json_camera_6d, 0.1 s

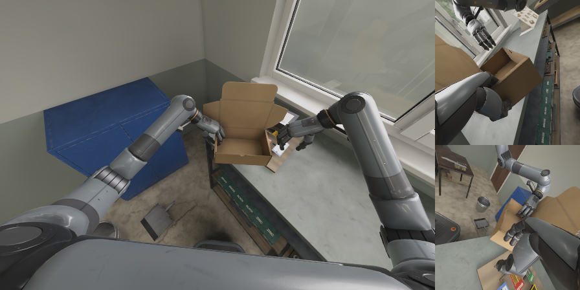R 285 7 566, 0 62 79, -99 -13 11, 44, tips 17 17 123, 26 77 125, 6 77 125, -15 77 121. L -20 -15 682, 10 63 77, -99 -4 16, 3, tips 20 -50 118, 26 -70 125, 6 -69 124, -14 -67 121. Base. Head 5 52. Camera 1545, 0 -61 -79
{"right": {"position": [0.285, 0.007, 0.566], "rotation": [-0.172, 0.776, -0.606, -0.985, -0.133, 0.110], "gripper": 0.044, "thumb": [0.017, 0.017, 0.123], "index": [0.026, 0.077, 0.125], "middle": [0.006, 0.077, 0.125], "ring": [-0.015, 0.077, 0.121]}, "left": {"position": [-0.020, -0.015, 0.682], "rotation": [-0.134, 0.779, -0.612, -0.986, -0.041, 0.163], "gripper": 0.003, "thumb": [0.020, -0.050, 0.118], "index": [0.026, -0.070, 0.125], "middle": [0.006, -0.069, 0.124], "ring": [-0.014, -0.067, 0.121]}, "base": [0.000, 0.000, 0.000], "head": [0.089, 0.907]}

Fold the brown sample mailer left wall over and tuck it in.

{"right": {"position": [0.286, 0.007, 0.564], "rotation": [-0.173, 0.778, -0.604, -0.985, -0.133, 0.110], "gripper": 0.044, "thumb": [0.017, 0.016, 0.123], "index": [0.026, 0.077, 0.124], "middle": [0.006, 0.077, 0.124], "ring": [-0.016, 0.077, 0.121]}, "left": {"position": [-0.020, -0.015, 0.680], "rotation": [-0.134, 0.780, -0.611, -0.986, -0.040, 0.165], "gripper": 0.000, "thumb": [0.025, -0.073, 0.103], "index": [0.025, -0.055, 0.122], "middle": [0.006, -0.065, 0.122], "ring": [-0.014, -0.064, 0.121]}, "base": [0.013, 0.000, 0.074], "head": [0.089, 0.907]}
